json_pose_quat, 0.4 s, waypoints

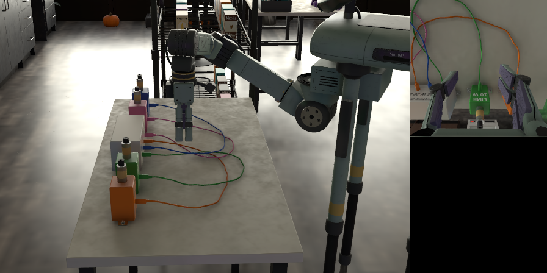R 491 383 180, 1 0 -100, -48 88 0, 75. Base. Camera -204 1655 793, 41 -82 -40, -90 -44 0
{"arm": {"position": [0.491, 0.383, 0.180], "rotation": [0.004, -0.248, 0.969, 0.000], "gripper": 0.075}, "base": [0.000, 0.000, 0.000]}

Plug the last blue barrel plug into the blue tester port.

{"arm": {"position": [0.507, 0.390, 0.160], "rotation": [0.001, -0.248, 0.969, 0.008], "gripper": 0.035}}
